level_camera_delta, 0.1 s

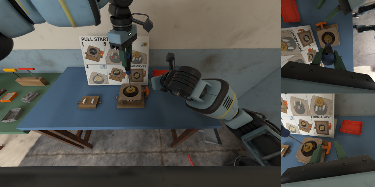R 68 317 357, -29 62 73, 93 0 37, 40. L -57 217 363, 1 100 1, -42 2 -91, 33. Base. Head 0 50. Camera 473, 0 76 64, 100 0 0

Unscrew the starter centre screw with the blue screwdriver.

R500499500500500500500 L500500500498453500491 B500500500
